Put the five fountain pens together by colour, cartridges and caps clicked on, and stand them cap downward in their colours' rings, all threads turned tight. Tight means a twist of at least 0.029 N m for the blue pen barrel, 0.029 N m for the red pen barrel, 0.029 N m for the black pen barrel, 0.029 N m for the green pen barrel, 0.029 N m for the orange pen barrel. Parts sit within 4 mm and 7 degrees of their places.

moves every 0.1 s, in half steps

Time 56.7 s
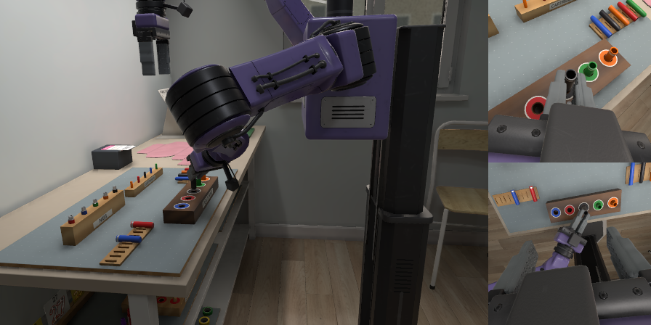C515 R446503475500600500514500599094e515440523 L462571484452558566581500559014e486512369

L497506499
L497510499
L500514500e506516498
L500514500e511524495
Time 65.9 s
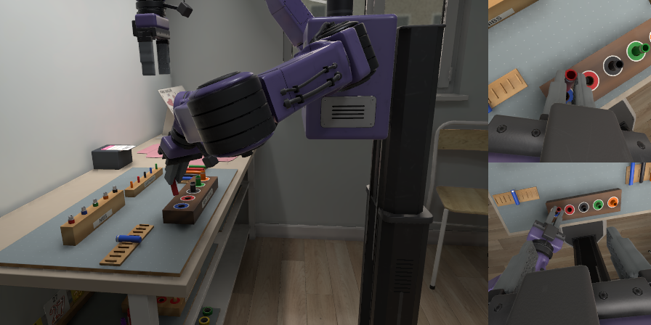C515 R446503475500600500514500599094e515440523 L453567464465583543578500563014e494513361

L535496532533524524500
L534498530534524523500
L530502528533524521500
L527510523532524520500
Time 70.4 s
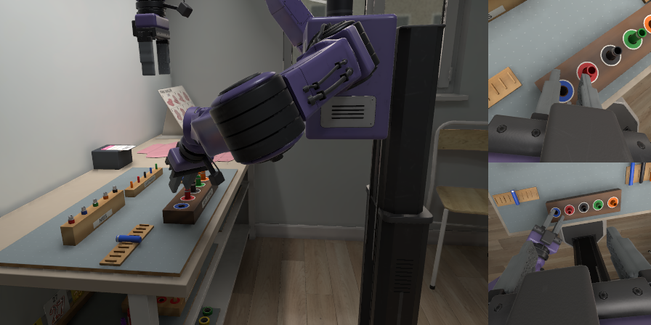C515 R446503475500600500514500599094e515440523 L455572461464579549580500560026e501514355

L463502455468474473500e462488525
L463502455468474473500e461488528
L465504454470474472500e462488530
L464504452471476471500e463490531
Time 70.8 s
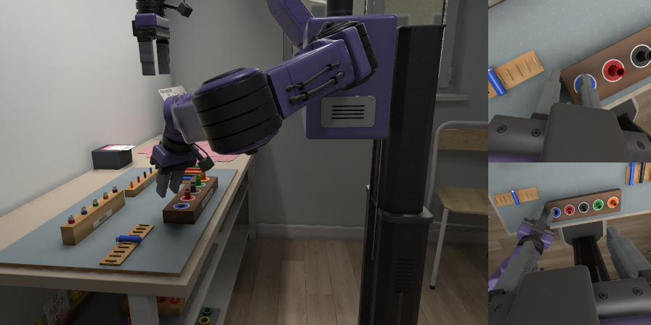C515 R446503475500600500514500599094e515440523 L449572453471591528570500572026e495512359

L464504452472476468500
L465502454474476467500
L465502454474474467500
L466502455476474468500
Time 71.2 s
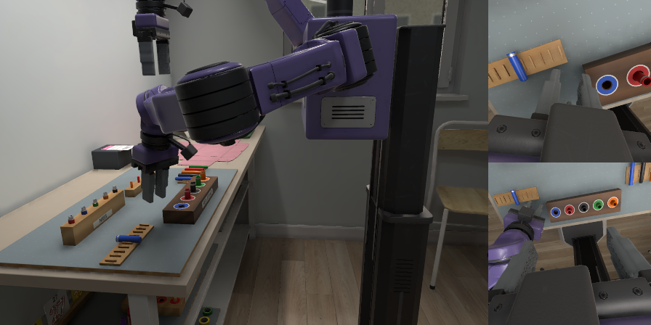C515 R446503475500600500514500599094e515440523 L443573445486598511559500581026e489510365

L467504454478474467500
L469504456480476466500
L470504458479476464500
L469502460481476464500e465496549
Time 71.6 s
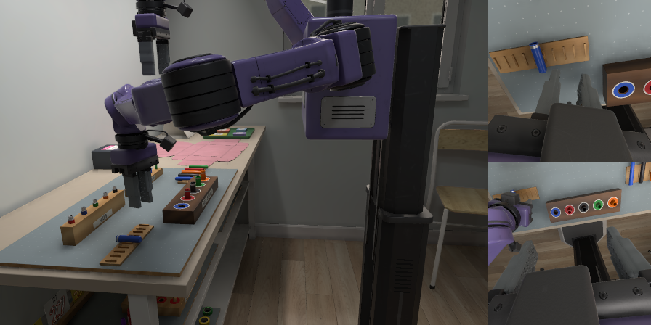C515 R446503475500600500514500599094e515440523 L438573438506600498547500588026e483507371

L470504462483476463500
L473506463485476462500
L474508464485476462500
L476510468486474461500
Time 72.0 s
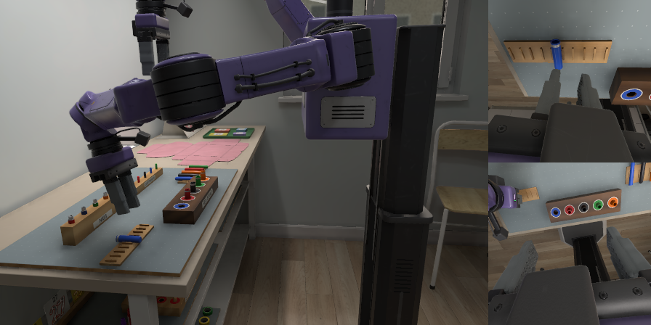C515 R446503475500600500514500599094e515440523 L433574431528595490534499594026e478507380

L480512473487474463500
L485520477489474462500
L492526484492478467500
L496534491494484473500
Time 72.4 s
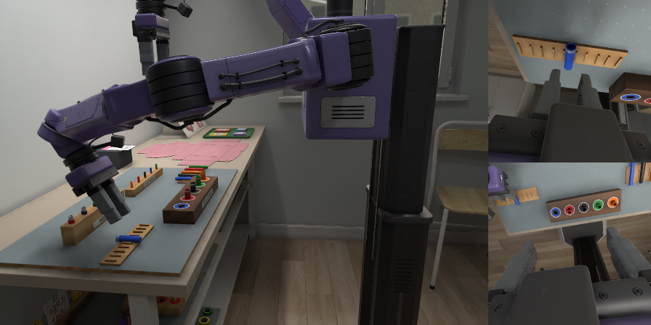C515 R446503475500600500514500599094e515440523 L430577427550586490519500598026e473508392

L501532497496490483500
hold
hold
hold
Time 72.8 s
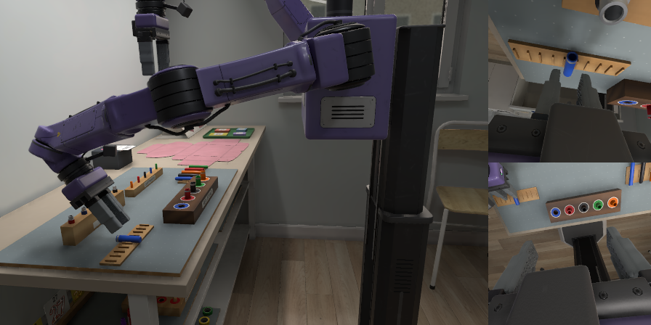C515 R446503475500600500514500599094e515440523 L430581427557582491515500599026e472511399

hold
L499514498
L499526498
L502538499
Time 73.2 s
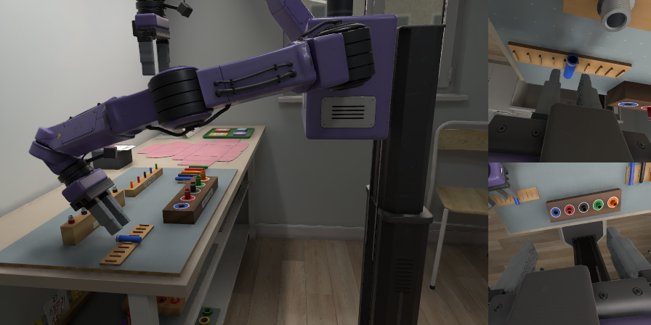C515 R446503475500600500514500599094e515440523 L430583427557582491515500599026e472512399

L502536499e503526512
hold
L500512500
hold
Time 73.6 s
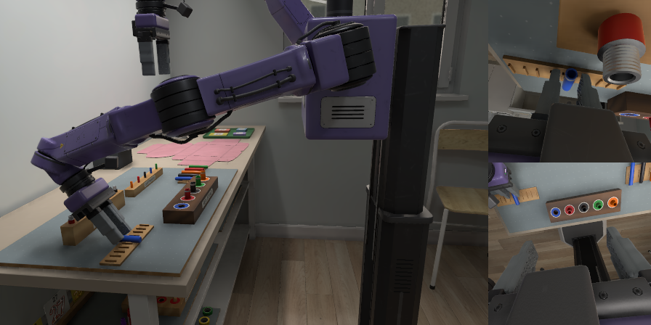C515 R446503475500600500514500599094e515440523 L430588426557582491515500599026e472515401

hold
hold
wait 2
L500500500500500500474
hold
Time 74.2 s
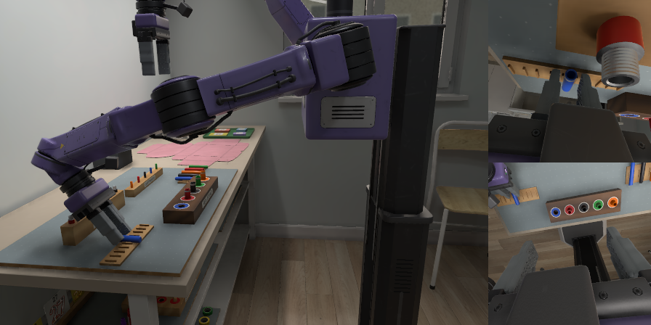C515 R446503475500600500514500599094e515440523 L430588427557582491515500599015e472515401

hold
hold
L500490500
L500474500499502503500
L497458499502506511500
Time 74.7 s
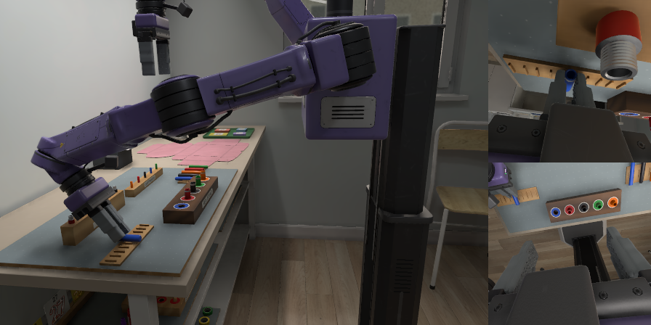C515 R446503475500600500514500599094e515440523 L430587427556582491515500599014e472514400

L497452499504514521500
L498454501508520531500
L502460506510522537500e521474416
L507466510511524538500
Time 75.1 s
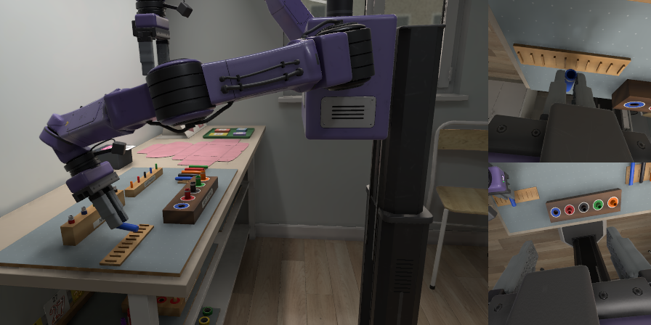C515 R446503475500600500514500599094e515440523 L430579427543590489525500597014e474508388

L510468515511524538500
L515474519513524537500
L517476522514524536500
L519480526517524537500
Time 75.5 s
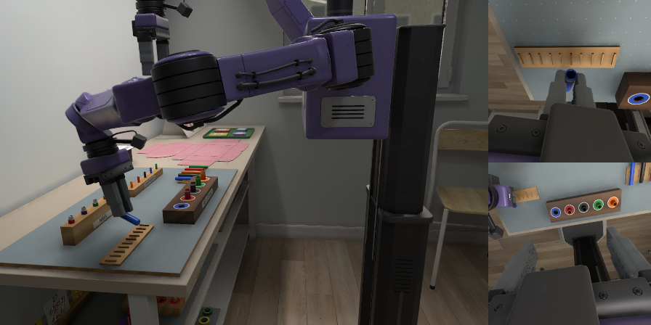C515 R446503475500600500514500599094e514440523 L432574429520598491538500593014e479506376

L523482528519524536500e539508443
L525484531519524536500
L528486532520524534500
L531486532520526534500
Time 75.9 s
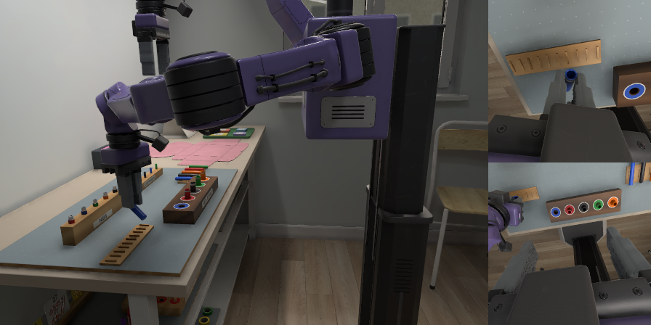C515 R446503475500600500514500599094e515440523 L436572434499600500550500586014e486507367

L533488536522526533500
L534488537524526532500
L535490539525524531500
L537490538526524528500
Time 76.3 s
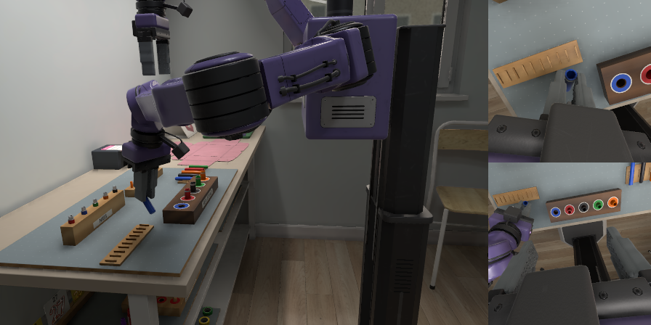C515 R446503475500600500514500599094e515440523 L441570440481597515563500578014e493507359

L538490540526524528500
L538490540529524529500
L538490540530524528500
L538490540532524527500
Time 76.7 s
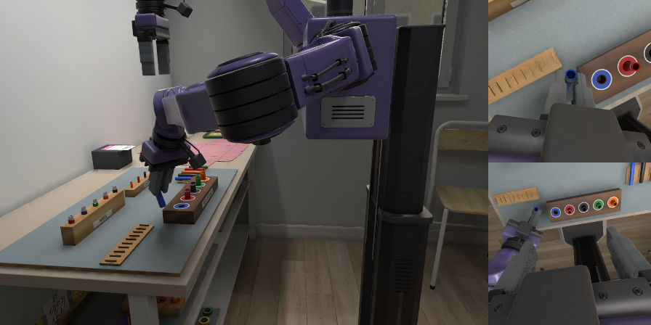C515 R446503475500600500514500599094e515440523 L447568447468589533573500569014e501508353

L537492538531526525500
L537494538531526525500
L536496536533526524500
L534500533534524523500
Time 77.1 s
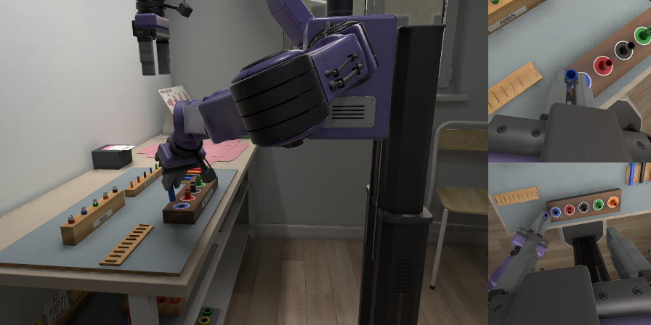C515 R446503475500600500514500599094e515440523 L454567453463576553582500557014e508508349

L529506529535524520500
L523514521531522518500
L514524514524516515500
L507526507515510509500
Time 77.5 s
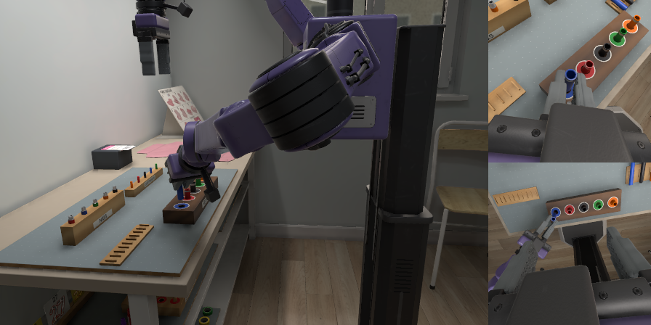C515 R446503475500600500514500599094e515440523 L458569457463561570589500546014e513509347

L502520503
hold
hold
L500500500
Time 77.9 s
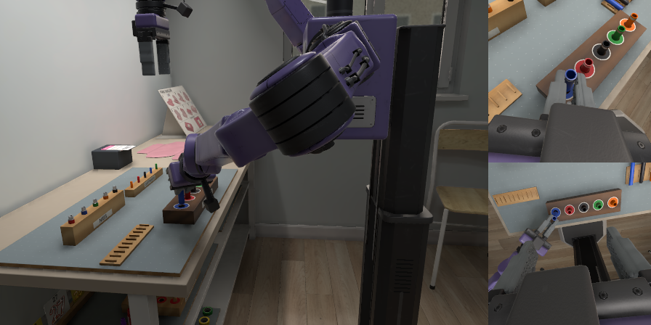C515 R446503475500600500514500599094e515440523 L458571457463558573590500545014e513510347

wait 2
L500504500
L497510499
L497514499
L499514498
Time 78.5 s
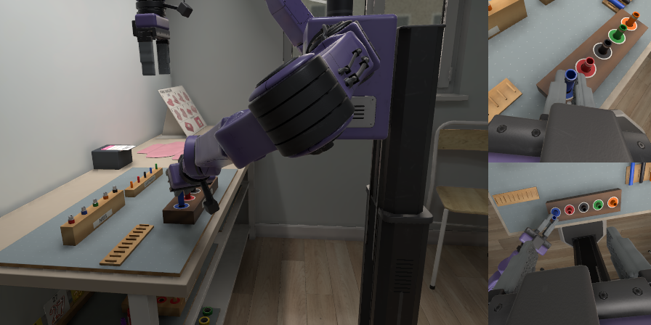C515 R446503475500600500514500599094e515440523 L458573457463558573589500545014e513510347

L500514500
L500514500
L500514500
L500514500
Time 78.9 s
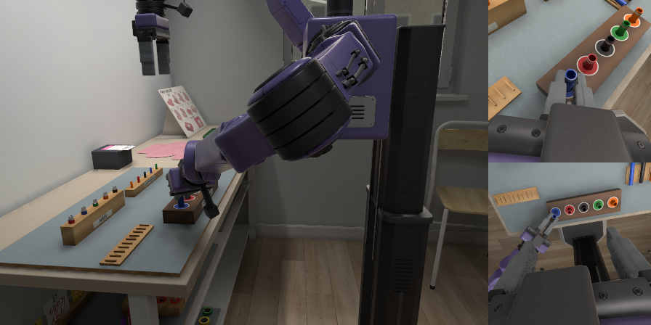C515 R446503475500600500514500599094e515440523 L458575457463558573589500545014e512511348

L501514502
L501514502
L500514500
L500516500
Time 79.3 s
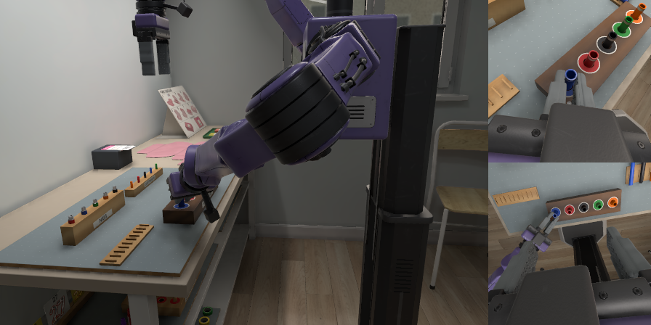C515 R446503475500600500514500599094e515440523 L458577457463558573590500545014e512512348

L500516500e503512501
L500514500e503512501
hold
hold
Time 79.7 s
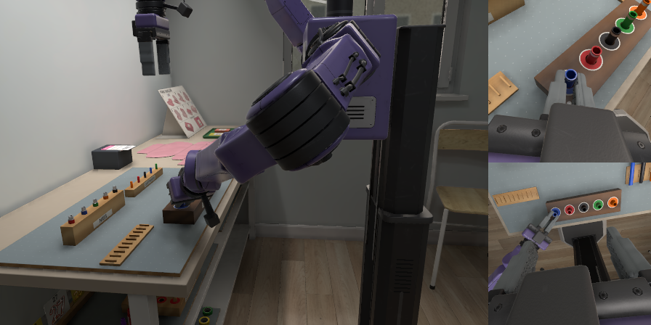C515 R446503475500600500514500599094e515440523 L458580457463558573589500545014e512514348

hold
L500498500500500500512
hold
hold
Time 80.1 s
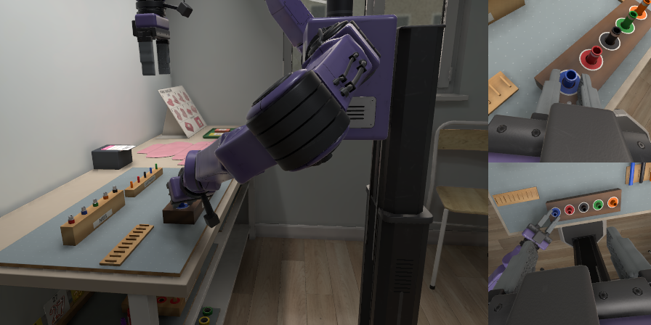C515 R446503475500600500514500599094e515440523 L457580457463558573589500545026e512514348

hold
L502498499
L506484491
L508466483
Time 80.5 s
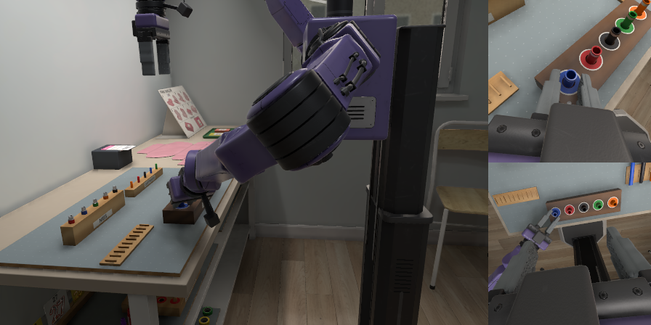C515 R446503475500600500514500599094e515440523 L458579457463558573589500545026e512514348

L501448480492494496500
L491444482485486491500
L470448487476478485500
L450462485472474483500
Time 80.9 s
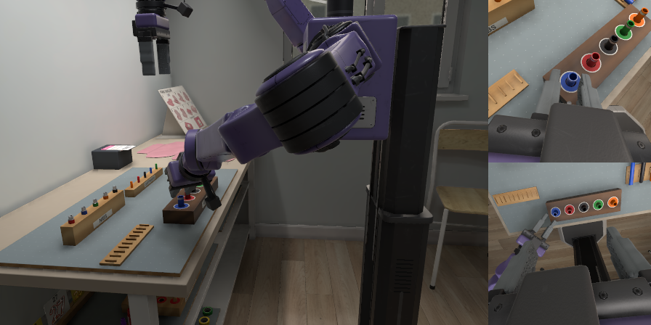C515 R446503475500600500514500599094e515440523 L457571454462564567587500550026e514509346

L431474486470472479500
L421484485470472479500
L416490486471472478500
L414492485473472477500e428510550
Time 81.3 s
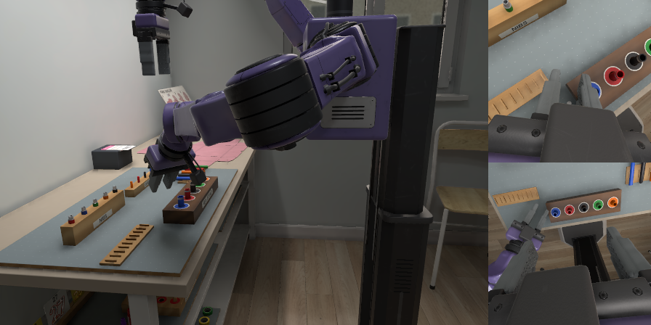C515 R446503475500600500514500599094e515440523 L445567451461578548578500563026e504509351

L411496485473470474500e425506557
L410498483473470474500e425506564
L408498484473472474500e425498568
L408500484475472473500e427494575
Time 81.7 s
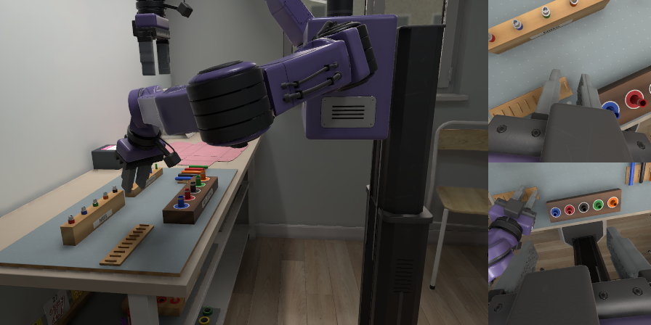C515 R446503475500600500514500599094e515440523 L430567449467590529566500575026e492510361

L411498485477472472500e430490580
L414500485478472471500e434488585
L416502486480472470500e438488591
L419506486482472469500e440490602
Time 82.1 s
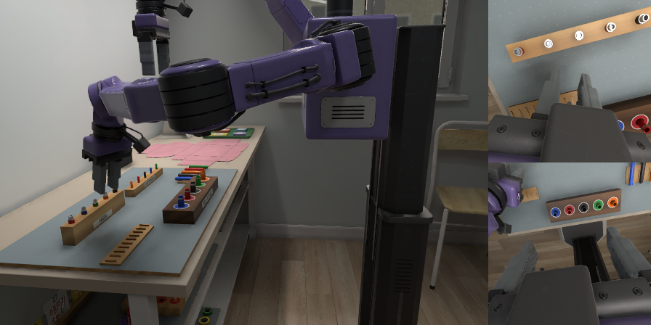C515 R446503475500600500514500599094e515440523 L415567446480597513553500585026e480508375

L425510487482470469500
L436518490483472471500
L457528493487478477500
L478538495492484484500
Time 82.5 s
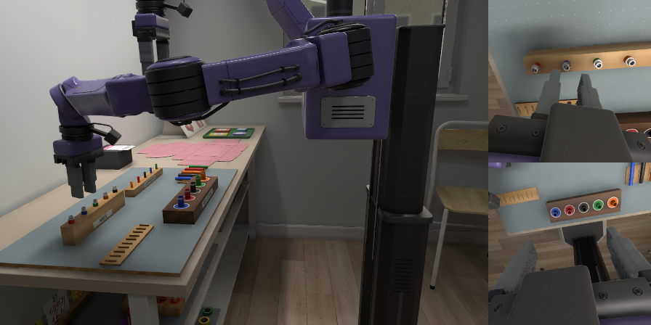C515 R446503475500600500514500599094e515440523 L404569445496600502539500592026e473507393

L492532496
hold
hold
hold
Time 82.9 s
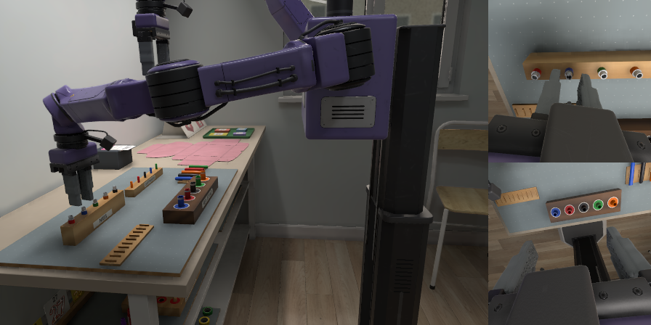C515 R446503475500600500514500599094e515440523 L403573444500600500535500594026e472508397

hold
hold
hold
L500514500
L500526500
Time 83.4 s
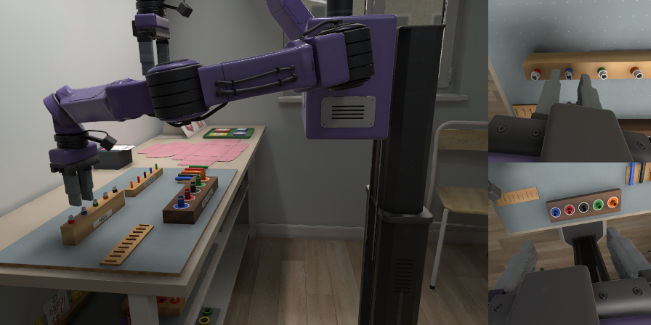C515 R446503475500600500514500599094e515440523 L402574444500600500535500594026e472508397

L500538500
L501536502
L501526502
hold
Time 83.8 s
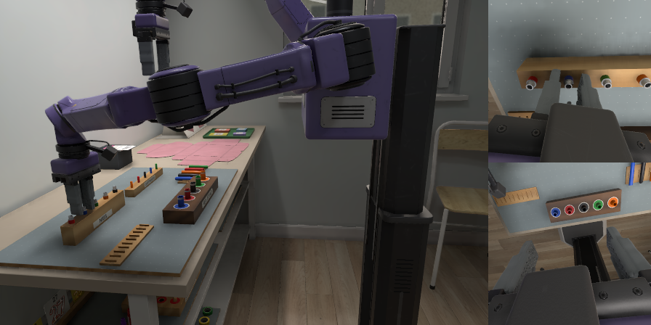C515 R446503475500600500514500599094e515440523 L403580444500600500535500594026e472510398

hold
hold
L500500500500500500474
hold
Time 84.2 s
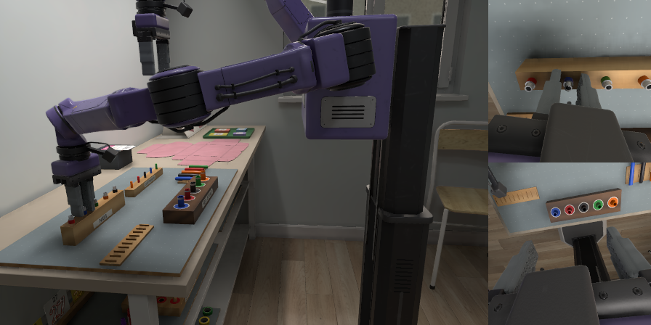C515 R446503475500600500514500599094e515440523 L403580444500600500535500594012e472511398

hold
hold
R499502503500500500460 L500496500
R492508520500498500460 L500478500e501498494
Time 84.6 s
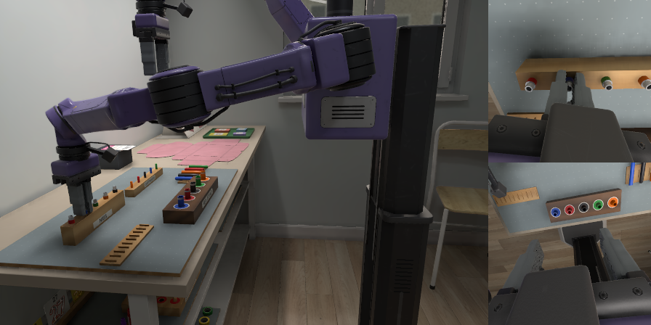C515 R446503475500600500514500599061e515440523 L403580444500600500535500594012e472511399

R481518544500498500460 L500458500e501490490
R468530574500496500465 L500438500
R458540600500496500500 L504428502
R451546614500494500500 L527420508
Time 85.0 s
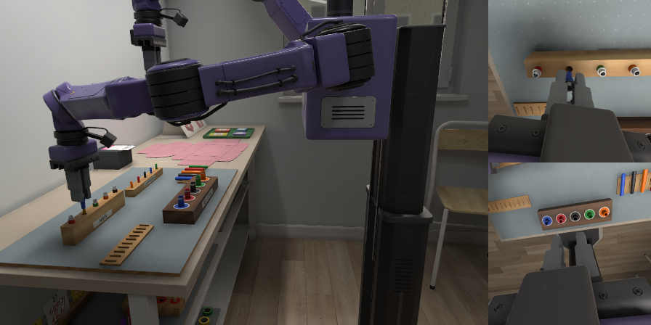C515 R440508487500600500512500599019e513441528 L403570444499600500535500594012e472508397

R448548621500494500500 L556422516e506468455
R448550621500494500500 L592436523
R450550620501494502500 L618452530
R450552620501494502500 L635472533e523480437
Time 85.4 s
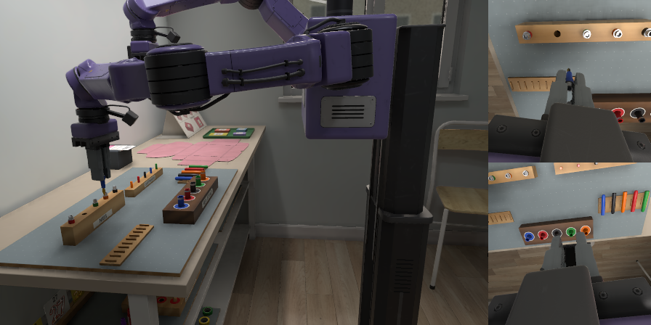C515 R431517507500600500508500600019e508445538 L417560448498600500535501594012e474502387

R450554617501492502500 L641484536e521484448
R451564611500492500500 L644492537e518492459
R454578605500492500500 L644498537e515488468
R458592592500494500500 L642502538e512494478
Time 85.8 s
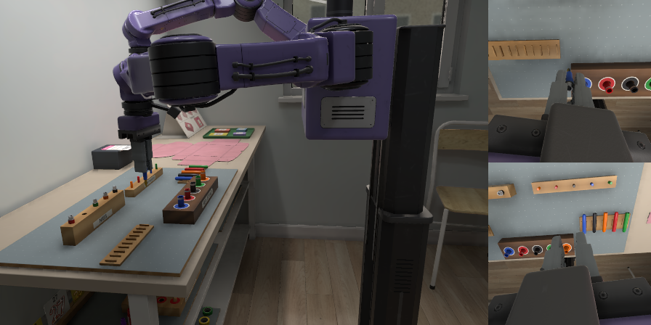C515 R423528526501600499504501600019e503452546 L441558454499600500535501594012e477500379

R463606582501492502500 L636514535e507498488
R470616568501492502500 L601530527e504510492
R474624555501492502500 L560544515e502518499
R482630541501492502500 L526538507e502518499
